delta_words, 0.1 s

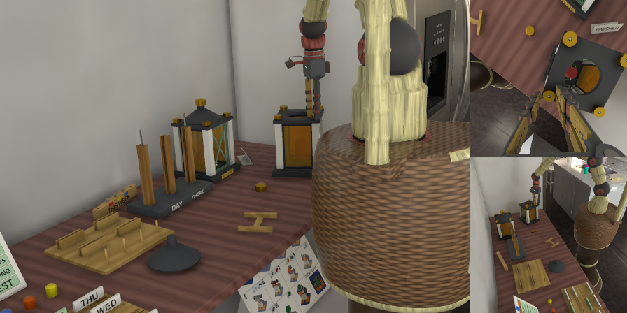R 230 474 1857, 0 100 0, -15 0 99, 34. Base. Camera 697, -2 31 95, 100 7 0

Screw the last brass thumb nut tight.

R right 0 ccw 27 B500500500
